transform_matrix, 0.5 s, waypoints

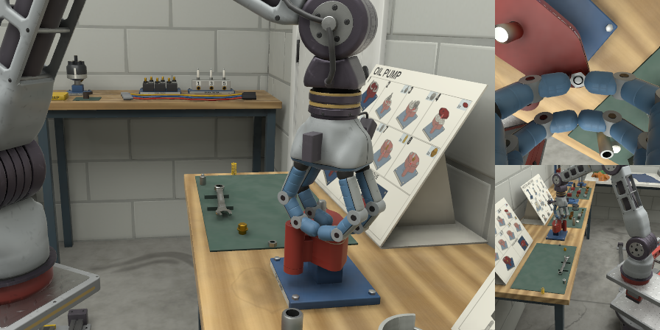R 358 -555 95, 0 0 -100, -26 -97 0, 10, tips 18 -13 131, 18 14 132, -18 7 130, -18 -7 130. Camera -215 -723 343, 87 42 -26, 44 -90 2
matrix: 0.967 -0.255 0.004 0.358 -0.255 -0.967 -0.004 -0.555 0.005 0.003 -1.000 0.095; gripper: 0.010; thumb: 0.018 -0.013 0.131; index: 0.018 0.014 0.132; middle: -0.018 0.007 0.130; ring: -0.018 -0.007 0.130

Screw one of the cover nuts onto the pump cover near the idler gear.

matrix: 0.623 0.782 0.003 0.365 0.782 -0.623 -0.003 -0.574 -0.001 0.004 -1.000 0.095; gripper: 0.014; thumb: 0.018 -0.015 0.131; index: 0.018 0.015 0.131; middle: -0.018 0.014 0.130; ring: -0.018 -0.014 0.130
